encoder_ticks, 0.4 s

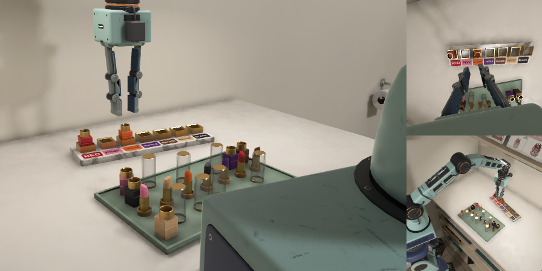R joints -4 56 2 62 -2 62 -13, 671 54 115, 0 0 -100, 32 -95 0, 27. Torso joints 403. Camera -92 263 328, 84 -43 -34, -44 -90 4
2006,2688,2071,2754,2029,2749,1902,27,403

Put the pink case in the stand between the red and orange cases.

1956,2574,2029,2957,2067,2664,2099,27,403
